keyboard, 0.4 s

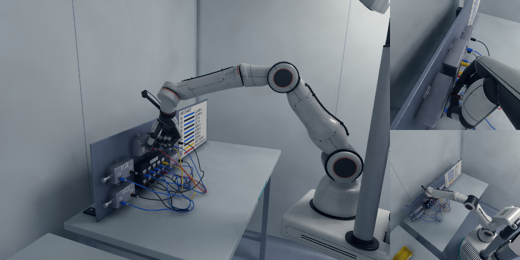R -185 420 1231, -49 87 -11, 36 32 88, 0, tips 24 51 155, 26 79 157, 9 64 89, -14 61 80, -31 59 72. Base. Camera 1471, 0 26 97, 100 -1 0

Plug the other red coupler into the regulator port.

> w1
